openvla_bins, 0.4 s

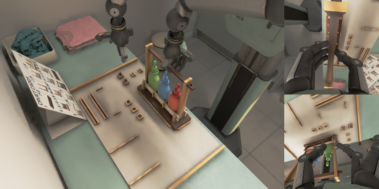R -90 -172 919, 1 60 80, -35 -75 57, 25, tips 0 -22 144, 23 102 129, 0 20 146, -23 103 129. L 128 -111 866, 5 57 82, -82 50 -29, 12, tips 0 15 144, 23 -15 146, 0 -15 146, -23 -15 146. Base. Camera 949, -1 -60 -80

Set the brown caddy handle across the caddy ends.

128 128 128 128 128 128 51 128 128 128 128 128 128 128 128 128 128 128 128 127 127 129 128 128 128 0 128 128 128 128 128 128 128 128 128 128 128 128 128 128 128
